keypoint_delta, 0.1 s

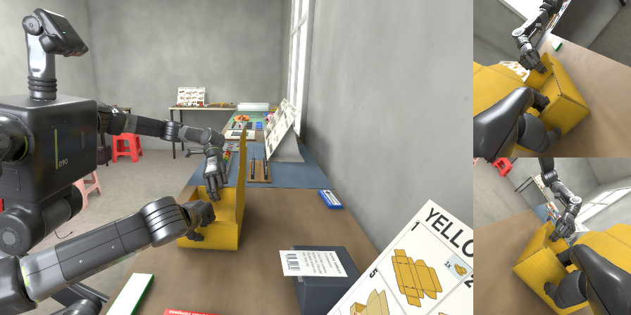R -89 380 616, 29 88 39, 0 -40 92, 6, tips 15 38 122, 24 59 124, 8 59 124, -10 44 57, -22 42 51. L -66 385 850, 25 94 -23, 12 21 97, 10, tips 15 -33 123, 23 -58 124, 6 -59 124, -10 -44 55, -22 -42 51. Base. Camera 421, 0 28 96, 100 0 0

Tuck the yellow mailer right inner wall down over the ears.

R501504490501490527500491515t504530485i497486494m498485492r500499499l500500500 L501504500496499491499503511t502496499i500501500m500501500r500500500l500500500 B500500500
